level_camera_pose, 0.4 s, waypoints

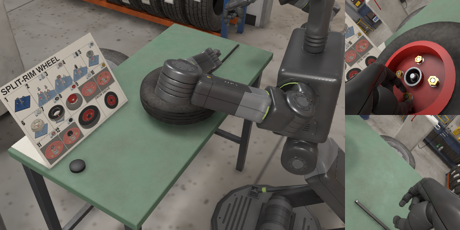R 260 772 1471, 0 100 -1, -92 0 38, 10, tips 15 29 124, 15 64 125, 7 43 74, -10 41 66, -21 39 60. L 35 859 1080, 0 100 0, 85 0 -53, 9, tips 18 -29 124, 16 -62 125, 7 -45 62, -10 -43 56, -22 -42 51. Base. Camera 940, 0 66 75, 100 0 0
R565693618500600499408500538010t500500500i500500500m500500500r500500500l500500500 L509715520500600500585500447009t500500500i500500500m500500500r500500500l500500500 B500500500

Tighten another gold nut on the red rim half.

L509712520499600500589501455011t500502499i499499500l501501501
